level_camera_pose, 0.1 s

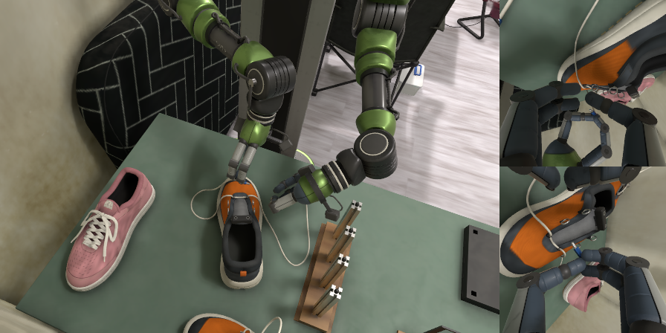R 0 655 400, -33 63 -70, -18 -77 -61, 0, tips 0 -5 129, 12 7 132, -12 4 130. L 86 677 373, -59 78 18, -60 -28 -74, 6, tips 0 12 129, 12 -11 131, -12 -11 130. Base. Camera 790, 4 83 56, 100 -4 0
R500664350467563430482423439000t500500500i500500500m500500500 L521669343441578518440472426006t500500500i500500500m500500500 B500500500

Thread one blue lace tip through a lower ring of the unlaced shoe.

R500667348470563428486423438000t500504497i500495497m500498499 L520669344438577516446473420006t500501500
